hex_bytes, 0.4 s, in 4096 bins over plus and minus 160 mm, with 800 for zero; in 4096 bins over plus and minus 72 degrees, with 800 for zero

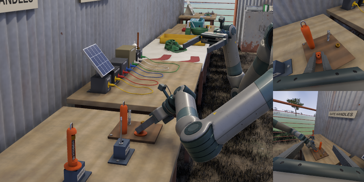R 287 285 1665, -70 21 -68, -70 0 71, 128. L 30 589 1407, -62 68 38, 53 0 85, 23. Base. Camera 627, 1 29 96, 100 -2 0

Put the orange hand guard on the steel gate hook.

8008008008008008000009B86D46238167FF7EDDEC800800800
